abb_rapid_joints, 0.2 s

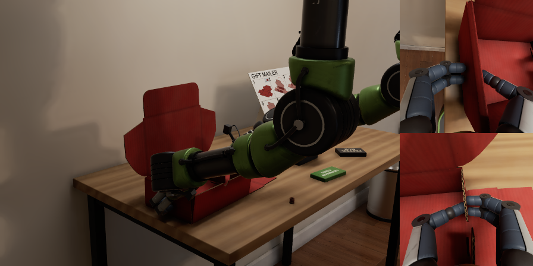R joints -6 -5 76 62 -43 39, 553 -107 42, 72 3 -70, 5 -100 0, 0, tips 0 -7 128, 12 7 129, -12 7 131. L joints 5 -8 76 71 -62 33, 499 127 30, 63 -23 -74, -11 -97 20, 21, tips 0 28 129, 12 -10 128, -12 -10 128. Torso joints 777. Base. Camera -264 811 501, 67 -69 -27, -72 -70 1
T_ROB_R: MoveAbsJ [-6.3,-4.8,76.2,62.0,-43.5,39.0], vmax, fine, tool0;
T_ROB_R: g_MoveTo 0.0;
T_ROB_R: Set_thumb [0.0,-7.2,127.8];
T_ROB_R: Set_index [11.5,6.8,129.1];
T_ROB_R: Set_middle [-11.5,6.9,130.9];
T_ROB_L: MoveAbsJ [5.1,-8.2,76.5,71.5,-61.6,32.7], vmax, fine, tool0;
T_ROB_L: g_MoveTo 20.8;
T_ROB_L: Set_thumb [0.0,28.3,129.0];
T_ROB_L: Set_index [11.5,-9.6,127.8];
T_ROB_L: Set_middle [-11.5,-9.6,127.6];
Set_torso [777.0];
Set_base [0.0,0.0,0.0];

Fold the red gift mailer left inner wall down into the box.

T_ROB_R: MoveAbsJ [-6.1,-4.2,75.1,62.4,-43.8,38.9], vmax, fine, tool0;
T_ROB_R: g_MoveTo 0.3;
T_ROB_R: Set_thumb [0.0,4.7,122.0];
T_ROB_R: Set_index [11.5,-7.5,121.6];
T_ROB_R: Set_middle [-11.5,-12.1,112.9];
T_ROB_L: MoveAbsJ [1.7,-9.0,78.9,66.3,-56.2,39.0], vmax, fine, tool0;
T_ROB_L: g_MoveTo 5.8;
T_ROB_L: Set_thumb [0.0,7.0,116.1];
T_ROB_L: Set_index [11.5,0.4,124.6];
T_ROB_L: Set_middle [-11.5,0.7,124.3];
Set_base [-0.1,0.0,0.0];
